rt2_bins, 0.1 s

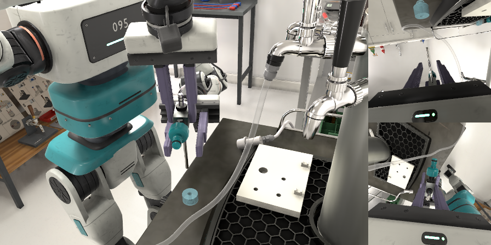R 417 -127 1126, -10 17 -98, -85 -52 0, 26. L 421 -136 1058, 51 -86 -1, 86 51 0, 47. Base. Camera 729 -500 1417, -54 65 -54, 80 60 -7

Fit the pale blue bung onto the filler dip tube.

0 128 128 128 128 128 128 255 128 128 128 128 128 130 241 128 128 128
